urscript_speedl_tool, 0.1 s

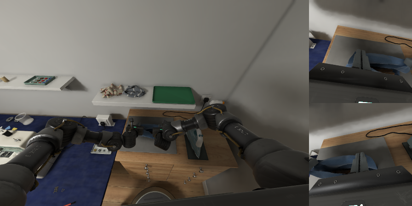R 42 667 423, -1 55 84, 100 0 1, 2. L -118 666 437, 11 55 83, 99 1 -13, 2. Base. Head -5 45. Camera 1645, 0 71 71, 100 0 0

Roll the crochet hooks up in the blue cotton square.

speedl(in_tool([0.024, 0.003, 0.083, 0.01, -0.10, 0.00]), a=5) # right
rq_move(248) # right
speedl(in_tool([0.031, -0.010, 0.074, 0.01, -0.04, 0.00]), a=5) # left
rq_move(248) # left
set_base([0.000, 0.000, 0.00])
set_head([0.00, 0.00])
